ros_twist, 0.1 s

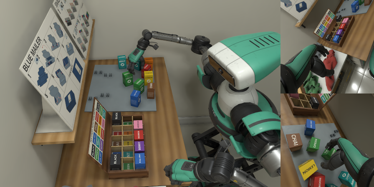R 423 -496 132, -10 -4 -99, 87 48 -11, 55, tips 14 12 125, 24 81 125, 6 82 125, -10 40 66, -22 39 59. L 376 297 243, 0 0 -100, -77 64 0, 60, tips 15 -9 125, 24 -84 126, 6 -84 125, -10 -40 66, -21 -39 59. Base. Camera 571 683 1026, -10 -73 -68, -99 14 -1

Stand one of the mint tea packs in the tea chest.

right_twist: {linear: {x: -0.036, y: -0.260, z: 0.001}, angular: {x: -0.05, y: 0.05, z: 0.50}}
right_gripper: {position: 0.054}
right_thumb: {thumb_x: 0.000, thumb_y: 0.000, thumb_z: 0.000}
right_index: {index_x: 0.000, index_y: 0.000, index_z: 0.000}
right_middle: {middle_x: 0.000, middle_y: 0.000, middle_z: 0.000}
right_ring: {ring_x: 0.000, ring_y: 0.000, ring_z: 0.000}
right_little: {little_x: 0.000, little_y: 0.000, little_z: 0.000}
left_twist: {linear: {x: 0.000, y: 0.000, z: 0.000}, angular: {x: 0.00, y: 0.00, z: 0.00}}
left_gripper: {position: 0.060}
left_thumb: {thumb_x: 0.000, thumb_y: 0.000, thumb_z: 0.000}
left_index: {index_x: 0.000, index_y: 0.000, index_z: 0.000}
left_middle: {middle_x: 0.000, middle_y: 0.000, middle_z: 0.000}
left_ring: {ring_x: 0.000, ring_y: 0.000, ring_z: 0.000}
left_little: {little_x: 0.000, little_y: 0.000, little_z: 0.000}
cmd_vel: {linear: {x: 0.000, y: 0.000}, angular: {z: 0.00}}
